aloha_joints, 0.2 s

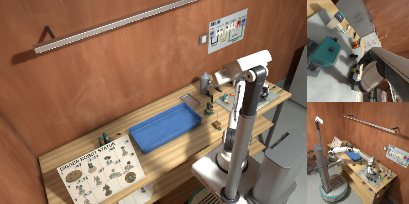R joints 55 65 57 -70 75 53, 340 -673 29, -37 14 -92, -36 -93 0, 43, tips 19 23 176, 20 113 178, 9 62 105, -14 57 94, -30 55 85. Torso joints 557. Base. Camera -339 650 1251, 66 -37 -65, -58 -81 -12
[0.959, 1.129, 1.002, -1.228, 1.302, 0.925, 0.32, 0.019, 0.023, 0.176, 0.020, 0.113, 0.178, 0.009, 0.062, 0.105, -0.014, 0.057, 0.094, -0.030, 0.055, 0.085, 0.557, 0.000, 0.000, 0.000]

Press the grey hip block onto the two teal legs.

[0.960, 1.132, 1.005, -1.224, 1.298, 0.928, 0.20, 0.021, 0.027, 0.176, 0.021, 0.108, 0.178, 0.009, 0.062, 0.105, -0.014, 0.057, 0.094, -0.030, 0.055, 0.085, 0.557, 0.000, 0.000, 0.000]
